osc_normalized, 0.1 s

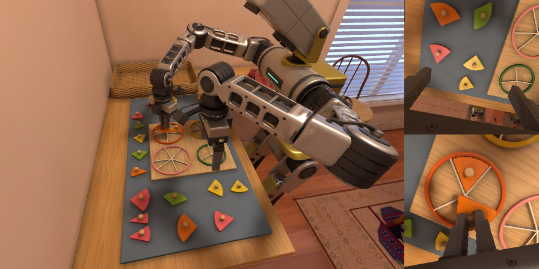R 502 -75 930, -1 0 -100, -64 77 0, 11. L 400 239 1076, 0 0 -100, 0 -100 0, 110. Base. Camera 531 640 1497, -19 -73 -66, -97 22 4

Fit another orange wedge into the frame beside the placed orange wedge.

[0.030, 0.026, -0.030, 0.000, -0.002, -0.074, 0.99, 0.000, 0.000, 0.000, 0.000, 0.000, 0.000, -1.00, 0.000, 0.000, 0.000]
